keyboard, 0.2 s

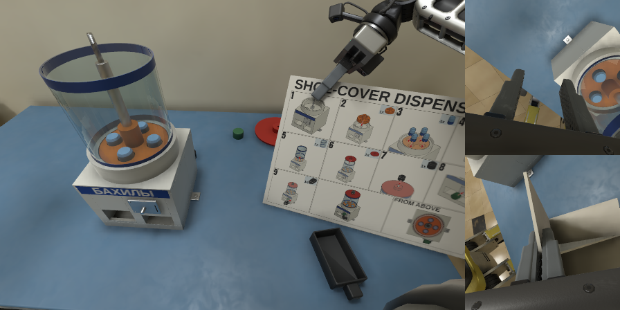R 179 217 407, -61 75 -25, 28 50 82, 3. L -372 126 292, 0 100 0, 89 0 45, 42. Base. Head -20 44. Camera 458, 0 70 72, 100 0 0

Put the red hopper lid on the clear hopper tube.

R> d25 r1 w5 e5 x3
